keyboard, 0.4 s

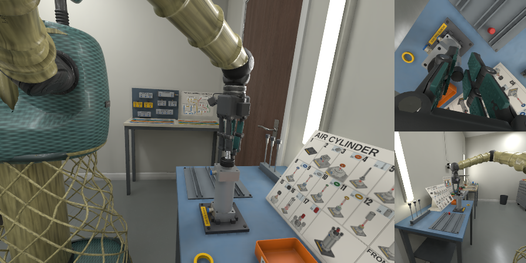R 106 155 518, 1 100 0, 82 0 57, 20. Base. Camera 376, 1 22 97, 100 -6 0

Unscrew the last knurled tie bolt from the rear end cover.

> a1 s1 q7 z15
